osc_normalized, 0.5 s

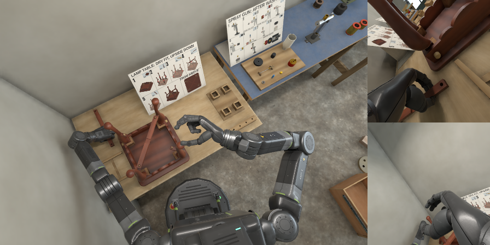R 367 58 535, -11 97 -21, 96 16 24, 40, tips 15 19 124, 24 74 126, 6 74 125, -10 40 66, -21 40 59. L 553 473 17, 11 10 -99, -36 93 5, 17, tips 16 -31 124, 24 -63 125, 6 -63 125, -10 -40 64, -21 -39 58. Base. Camera 199 80 1181, 31 -5 -95, -17 -99 0

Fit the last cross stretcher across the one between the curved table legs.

[0.000, 0.001, 0.000, 0.000, 0.000, 0.000, 0.17, 0.000, 0.000, 0.000, 0.000, 0.000, 0.000, 0.000, 0.000, 0.000, 0.000, 0.000, 0.000, 0.000, 0.000, 0.000, 0.000, 0.000, 0.251, -0.004, -0.009, -0.001, 0.97, 0.000, -0.039, -0.020, -0.003, 0.036, -0.012, -0.002, 0.031, -0.015, 0.001, 0.001, -0.020, -0.002, -0.003, -0.015, 0.000, 0.000, 0.000]
